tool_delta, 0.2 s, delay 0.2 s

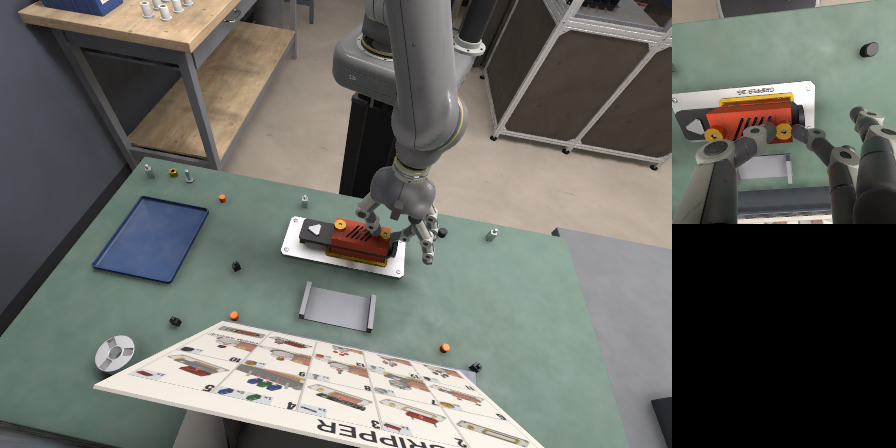R 155 545 389, 0 100 0, 95 0 -32, 18, tips 0 -22 175, 30 95 176, 0 19 178, -30 95 176. Base. Camera 641, 7 80 59, 100 -9 0

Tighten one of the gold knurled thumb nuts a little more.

R501500499500500517485t500523490i500501500m500464482r500501500 B500500500
